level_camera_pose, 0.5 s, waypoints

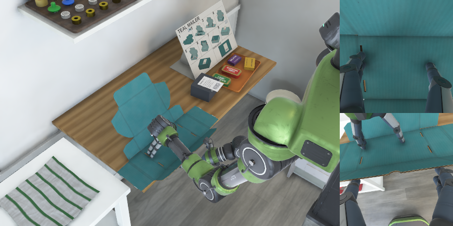R 109 1306 1032, -59 61 52, 69 5 72, 126, tips 0 -87 138, 12 85 140, -12 86 139. L -33 1323 1103, -19 97 16, 71 2 70, 126, tips 0 75 145, 12 -74 147, -12 -75 146. Base. Camera 2221, 0 71 70, 100 0 0
R527827508441561552569505572126t500500500i500500500m500500500 L492831526481597516571502570126t500500500i500500500m500500500 B500500500

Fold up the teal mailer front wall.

R514821519441560553567499575126t500499500i500501500 L492833525481597515571503570126m500503501
